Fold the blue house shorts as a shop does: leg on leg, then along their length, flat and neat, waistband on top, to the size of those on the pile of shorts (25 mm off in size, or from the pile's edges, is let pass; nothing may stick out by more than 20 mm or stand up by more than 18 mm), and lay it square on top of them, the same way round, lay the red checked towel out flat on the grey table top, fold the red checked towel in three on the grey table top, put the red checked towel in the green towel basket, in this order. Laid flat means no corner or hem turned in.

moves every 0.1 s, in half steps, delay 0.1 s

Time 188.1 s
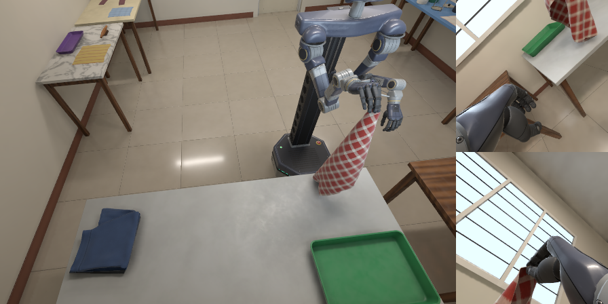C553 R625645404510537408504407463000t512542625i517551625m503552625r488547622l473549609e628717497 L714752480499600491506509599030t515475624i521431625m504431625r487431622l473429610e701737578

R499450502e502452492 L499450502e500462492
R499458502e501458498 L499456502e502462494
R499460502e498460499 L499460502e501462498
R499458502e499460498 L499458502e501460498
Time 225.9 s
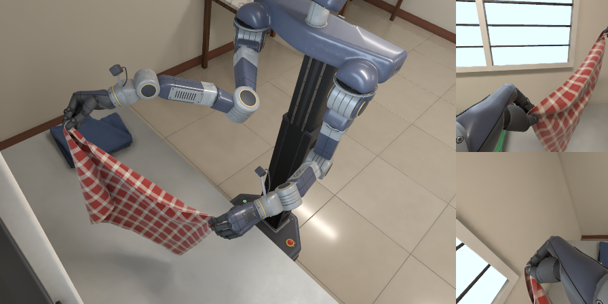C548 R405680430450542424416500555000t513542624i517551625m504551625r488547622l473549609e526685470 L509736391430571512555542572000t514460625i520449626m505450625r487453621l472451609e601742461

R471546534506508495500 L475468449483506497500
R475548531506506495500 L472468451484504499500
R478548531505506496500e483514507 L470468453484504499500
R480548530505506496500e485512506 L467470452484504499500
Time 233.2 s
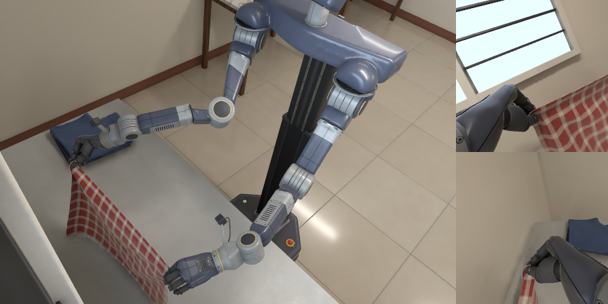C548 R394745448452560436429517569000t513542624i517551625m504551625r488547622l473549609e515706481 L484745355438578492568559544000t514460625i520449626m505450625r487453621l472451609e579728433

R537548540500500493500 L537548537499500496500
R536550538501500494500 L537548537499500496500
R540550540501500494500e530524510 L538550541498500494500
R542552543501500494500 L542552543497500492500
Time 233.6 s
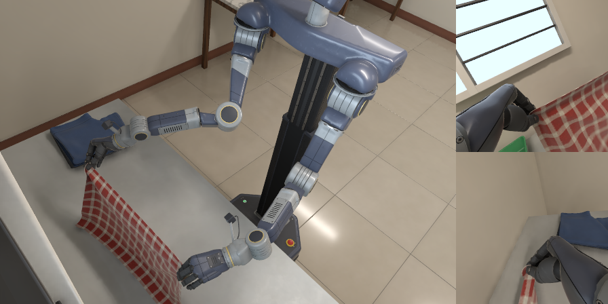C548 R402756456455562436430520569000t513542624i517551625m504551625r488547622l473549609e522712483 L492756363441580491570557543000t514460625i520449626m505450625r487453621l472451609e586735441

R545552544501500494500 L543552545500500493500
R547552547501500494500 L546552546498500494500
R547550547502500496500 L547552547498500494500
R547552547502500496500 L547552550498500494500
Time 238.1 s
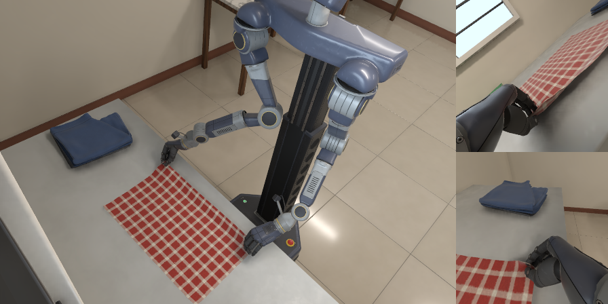C548 R458812513466580451439521577022t515529624i521565626m504566625r486568623l471569610e562730513 L550814419468593485585536539022t515472624i522436626m504434625r486431622l471430610e624736491

R497482512t500494500r501505499l501506499 L509484508t500506500m500493500r501495499l501495499
R498478511503498500500i500502500e508502514 L508478507502502496500i500498500
R498470511507496500500i500499500e511498504 L508468504504504495500t500499500
R498462511512496499500e510492490 L507460502504508495500t500499500
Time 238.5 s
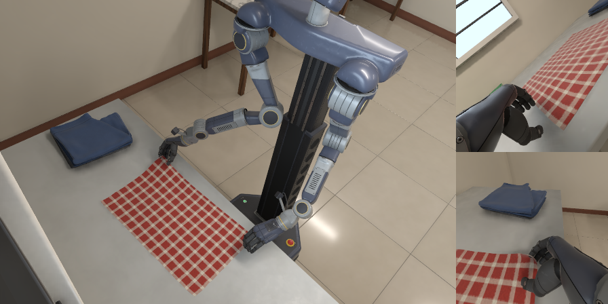C548 R458808515466581452438519576042t515518624i521576625m504575625r487575621l472577609e564731515 L552810420470594487587533537043t515483624i521425625m504425625r487424621l472422609e626735492

R499452508514496499500e511488484 L507454502502508493500
R499448506514496499500e513488488 L506448501502508493500
R501460502508496501500 L501450494502510493500
R504478499 L496458488502512493500
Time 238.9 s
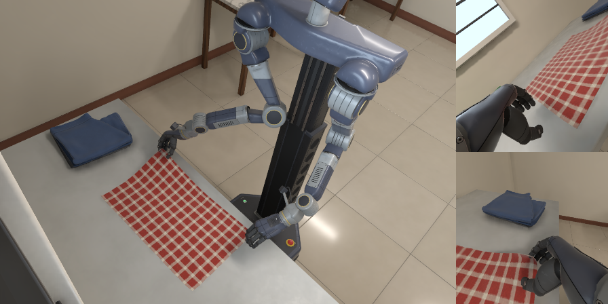C548 R458797517468586460436512576042t515518624i521575625m504575625r487576621l472578609e566728513 L553800420474596491590528533042t515482624i521425625m504425625r487424621l472422609e628734493

R505482496500498503500 L493456480501514494500
R505480496501496504500e511488492 L492452479501516492500
R508478497501496504500e512486486 L492448476503518490500
R508476497501496504500e513486488 L491448472501518492500
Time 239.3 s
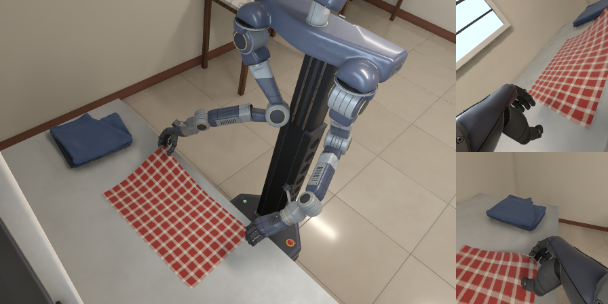C548 R459793516467585460434510574042t515518624i521575625m504575625r487576621l472578609e569726511 L552790415479598494595522522042t515482624i521425625m504425625r487424621l472422609e623738487

R508474494501496504500e512484486 L489450468501520492500
R508472494499496506500e513482483 L488454467503522490500
R509472496499496506500e516486491 L487460465503526490500
R509472496501494504500e517488500 L485464464503530490500
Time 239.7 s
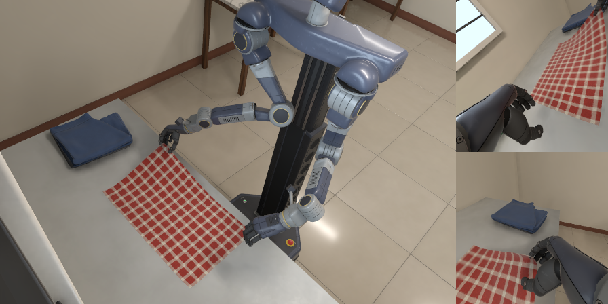C548 R460787514465584459431507572042t515518624i521575625m504575625r487576621l472578609e572722508 L549779408485599499599515507042t515482624i521425625m504425625r487424621l472422609e611742474

R509472496501494504500e515486496 L485466464503532490500
R509472496501496504500e514482489 L485468464503534490500
R508472494501496504500e514484492 L487470462501534492500
R508472494501496504500e512484493 L486472461502532493500
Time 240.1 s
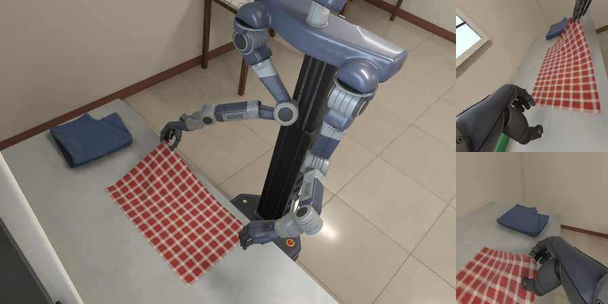C548 R462781513464584458428504570042t515518624i521575625m504575625r487576621l472578609e576719507 L546772399493600504598508482042t515482624i521425625m504425625r487424621l472422609e596741457

R508472497501496504500e511484492 L485476464502530493500
R508474497501496504500e512486493 L487480465501528492500
R509478498501496504500e512490499 L488486467501526492500
R508480497500496503500e511492502 L486490471501524494500
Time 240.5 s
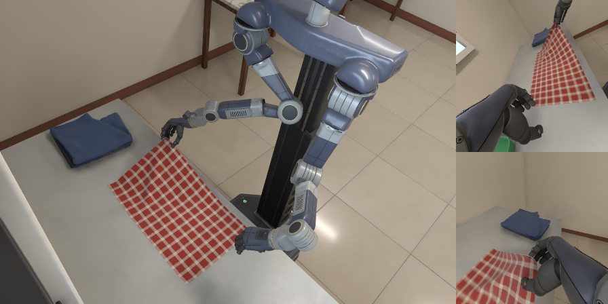C548 R464775511463583458426501567042t515518624i521575625m504575625r487576621l472578609e579716506 L543768391500600506592503460042t515482624i521425625m504425625r487424621l472422609e587735442

R506482498500496503500e507492500 L488492474502520496500
R504484499e505490496 L492494479502516496500
Re502494496
L499498498499502498500
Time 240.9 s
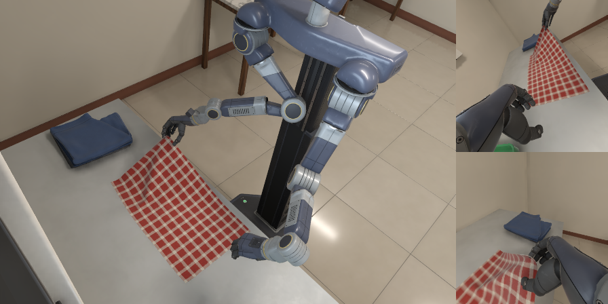C548 R465771510462582457425500566042t515518624i521575625m504575625r487576621l472578609e580714506 L541766385504600508585500448042t515482624i521425625m504425625r487424621l472422609e584730434

hold
R501498504 L500498503498500501500
hold
hold
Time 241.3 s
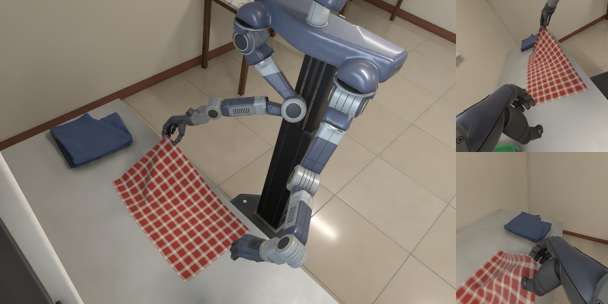C548 R465771510462582457425500566042t515518624i521575625m504575625r487576621l472578609e580714506 L541766385505600507585500447042t515482624i521425625m504425625r487424621l472422609e584730434

hold
hold
R500508510500500497500 L492502523500498500500
R499516516502500493500 L483506545500494503500
R500522520504500492500 L476508555498492504500
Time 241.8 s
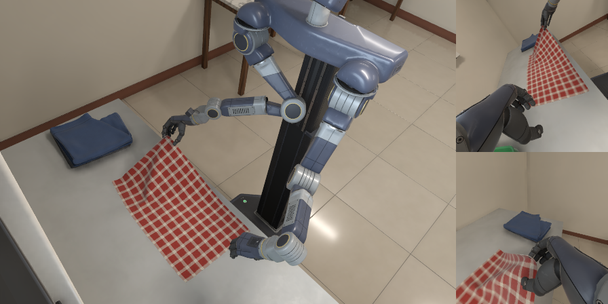C548 R465773512464583458425501566042t515518624i521575625m504575625r487576621l472578609e579715506 L539767389503600507586501449042t515482624i521425625m504425625r487424621l472422609e584733438

R499524523504500492500 L474510559500492503500
R498526524504502489500 L472512563500492503500
R499528523506502488500 L472514566498490504500
R499530523506502488500 L470518570498488504500
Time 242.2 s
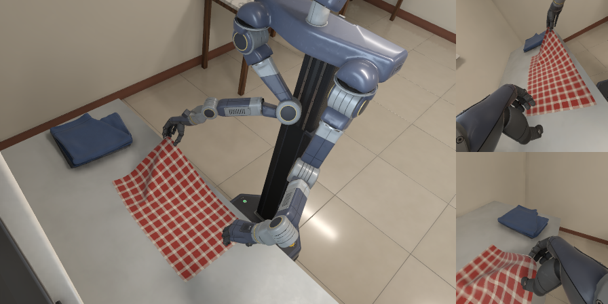C548 R465779516471588461426505567042t515518624i521575625m504575625r487576621l472578609e575718506 L533770402501600506589502455042t515482624i521425625m504425625r487424621l472422609e588738450

R499532523505502486500 L468520574498488504500
R498532524505502486500 L466520575499488506500
R498532524505500486500 L465522578499488506500
R498534521506500488500 L465526578499488506500
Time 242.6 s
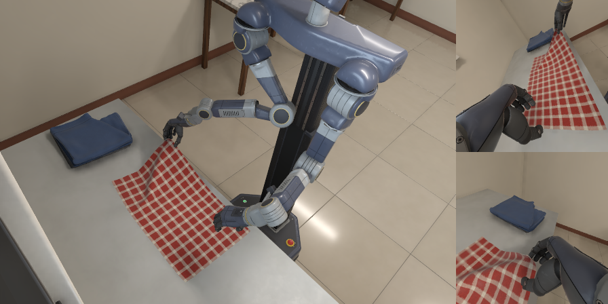C548 R464787521480592465427510568042t515518624i521575625m504575625r487576621l472578609e570722506 L525775419497600505593505464042t515482624i521425625m504425625r487424621l472422609e597741461

R499534518506502488500 L464528579498488504500
R499534516504504489500 L463530577498486504500
R499534516502504493500 L464532576498486507500
R499532516501502494500 L463532577498488507500
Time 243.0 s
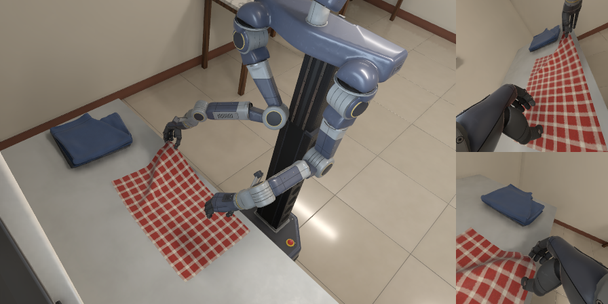C548 R464795525486594469429513570042t515518624i521575625m504575625r487576621l472578609e564725506 L516782436493600503596507474042t515482624i521425625m504425625r487424621l472422609e607742468

R499532516501502494500 L461534579499488506500
R501530514501502494500e483514510 L461540581502488506500
R500530513502502493500e486514511 L460544584502488506500
R500528513502502493500 L459546583501488504500
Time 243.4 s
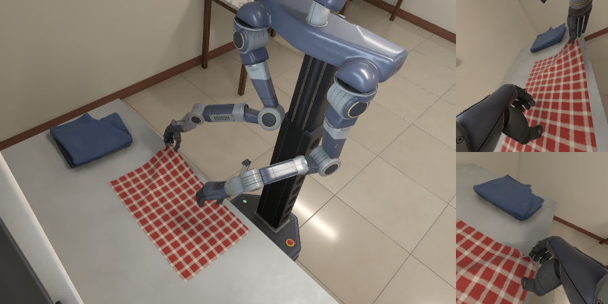C548 R464802528491595470431516571042t515518624i521575625m504575625r487576621l472578609e561728508 L507791454489599502598511483042t515482624i521425625m504425625r487424621l472422609e612742468

R500528510501504494500 L459548580501488504500
R502526509501504494500 L460548574499488506500
R500522507501502494500 L466546568499490506500
R500520507501502494500 L472544556501490504500
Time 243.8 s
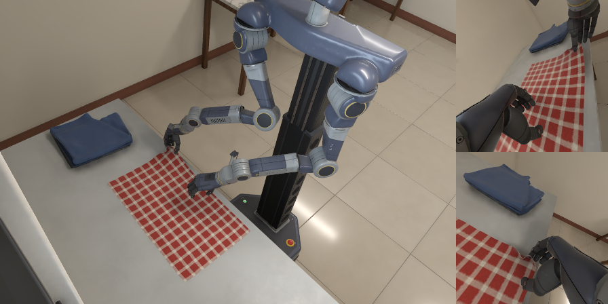C548 R464808530494595471434518572042t515518624i521575625m504575625r487576621l472578609e557730509 L498802470486599501599514491042t515482624i521425625m504425625r487424621l472422609e608742466

R501518504 L478542544501490504500
R500516503500500497500 L485538531501490504500
R501514502500502497500 L490532517501492504500
R502506503500502497500 L494528509
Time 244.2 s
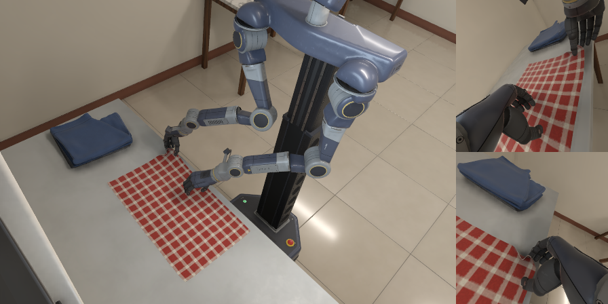C548 R464812531497596471435520573042t515518624i521575625m504575625r487576621l472578609e555731509 L494810478483599500598517498042t515482624i521425625m504425625r487424621l472422609e603742466

R503500500 L498524507500498500500
L500522503
L500520503
L500518503
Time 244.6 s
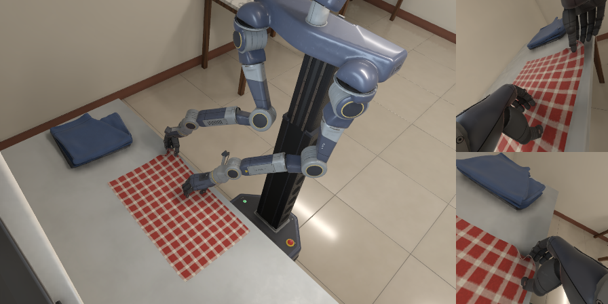C548 R464813531498596471435520573042t515518624i521575625m504575625r487576621l472578609e554731509 L493816479483599500599517499042t515482624i521425625m504425625r487424621l472422609e600742466

L501514502
L501508502
hold
hold
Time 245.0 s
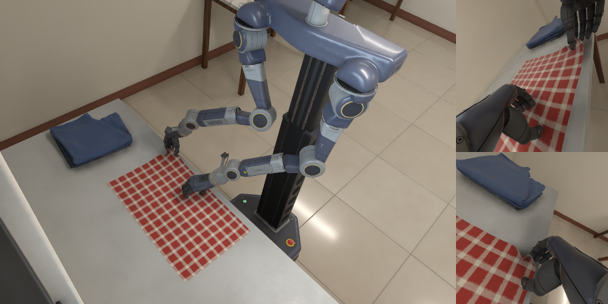C548 R464812531497596471435520573042t515518624i521575625m504575625r487576621l472578609e554731509 L493817479483599500599517499042t515482624i521425625m504425625r487424621l472422609e599742466

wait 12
Lt501499501
hold
hold
hold
hold
Lt501500499
hold
hold
Lt502500500
hold
hold
hold
hold
hold
hold
hold
hold
Lt501500501
hold
hold
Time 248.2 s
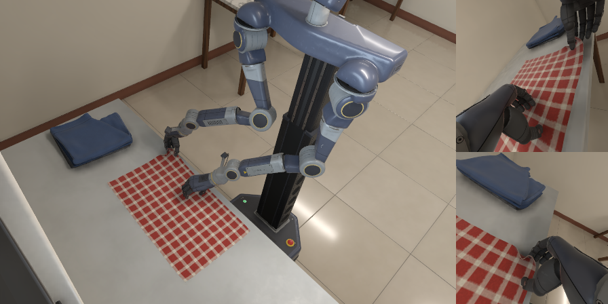C548 R464812531497596471435520573042t515518624i521575625m504575625r487576621l472578609e554731509 L493817479483599500599517499041t515481625i521425625m504425625r487424621l472422609e599742466

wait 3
R502496503t500496500i500504500m500504500r500504500l500504500
R502492503t500488500i500513500m500513500r500513500l500513500 Lt500500499
R504490505t500480500i500521500m500520500r500517501l501516498
R504488505t500478500i500524500m500524501r500521500l501518495
